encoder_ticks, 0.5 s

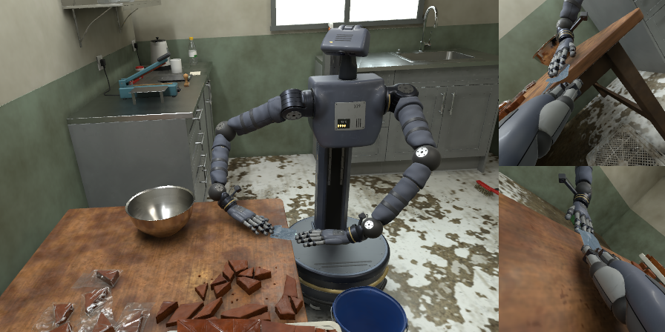R joints -42 60 12 93 -49 47 77, 330 -415 557, 23 23 -95, 56 77 32, 30, tips 55 104 74, 27 144 97, 5 153 102, -18 145 98, -39 122 85. L joints 68 0 -127 60 9 32 56, 417 -163 525, -10 -40 -91, 22 88 -41, 30, tips 55 -104 75, 27 -144 97, 4 -153 102, -18 -145 98, -40 -123 85. Torso joints 505. Camera 1585 -420 1433, -91 0 -42, 2 100 -5
1575,2726,2187,3105,1494,2579,2921,30,55,104,74,27,144,97,5,153,102,-18,145,98,-39,122,85,2818,2048,606,2726,2155,2407,2680,30,55,-104,75,27,-144,97,4,-153,102,-18,-145,98,-40,-123,85,505

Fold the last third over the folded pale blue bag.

1575,2728,2183,3108,1490,2572,2925,28,56,104,74,26,143,97,6,150,107,-18,145,97,-39,122,85,2854,2050,635,2770,2095,2391,2755,30,56,-104,75,27,-144,97,4,-153,102,-18,-145,98,-40,-123,85,504
